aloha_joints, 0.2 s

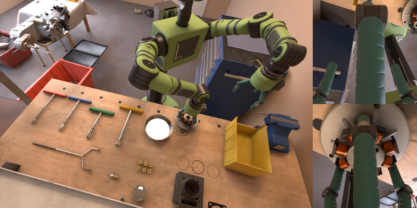R joints -62 143 53 118 -78 63 -133, 413 -149 29, -1 0 -100, 40 -92 0, 82. L joints 124 4 -109 55 126 -97 48, 530 22 259, 0 0 -100, 0 -100 0, 102. Torso joints 700. Camera 629 -560 760, -43 35 -83, 53 85 8
[2.156, 0.074, -1.900, 0.963, 2.200, -1.697, 0.832, 1.00, -1.089, 2.501, 0.917, 2.054, -1.363, 1.102, -2.315, 0.80, 0.700]

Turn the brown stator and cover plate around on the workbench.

[2.157, 0.077, -1.899, 0.968, 2.200, -1.695, 0.835, 1.00, -1.099, 2.485, 0.940, 2.091, -1.386, 1.110, -2.436, 0.62, 0.700]
